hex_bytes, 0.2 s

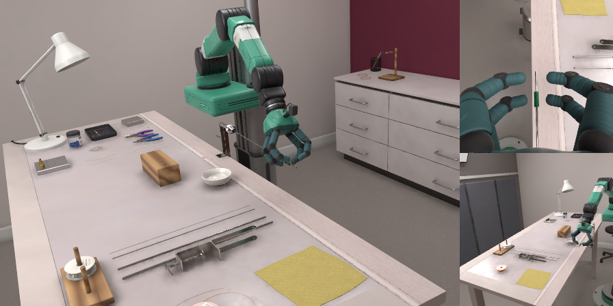R 115 472 1123, 16 81 -56, -88 -14 -45, 26, tips 18 -21 131, 18 21 130, -18 21 130, -18 -21 131. Camera 568, -4 35 93, 99 10 0

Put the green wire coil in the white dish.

800800800800800800CDF8008267FF8007DE7FF8007DE7FF8008227FF
